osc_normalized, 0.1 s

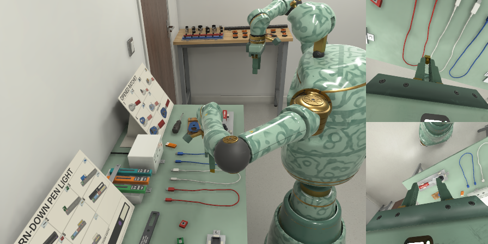R 310 -182 320, 0 0 -100, 0 100 0, 46. L 367 268 120, -1 1 -100, 35 -94 -1, 11. Base. Camera 42 1141 875, 38 -77 -52, -92 -40 -8

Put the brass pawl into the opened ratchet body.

[0.000, 0.000, 0.000, 0.000, 0.000, 0.000, 0.17, 0.047, -0.143, 0.013, -0.003, -0.001, -0.275, 1.00, 0.000, 0.000, 0.000]
